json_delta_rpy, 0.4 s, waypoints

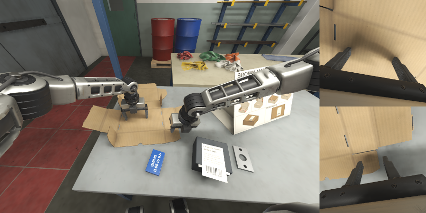R 397 -140 39, 21 8 -97, -3 -100 -9, 50. L 528 64 15, 0 0 -100, -1 -100 0, 104. Base. Head -8 44. Camera 120 -12 475, 71 -10 -69, -14 -99 0

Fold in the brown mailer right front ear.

{"right": {"position": {"x": -4.0, "y": 15.6, "z": -25.0}, "rotation": {"roll": 0.0, "pitch": 0.2, "yaw": 0.3}}, "left": {"position": {"x": -0.7, "y": 0.5, "z": -8.0}, "rotation": {"roll": 0.0, "pitch": 0.2, "yaw": 0.0}, "grip": 0.95}, "base": {"forward": -0.1, "left": 0.2, "turn_left": 0.0}, "head": {"pan": 0.0, "tilt": -0.1}}
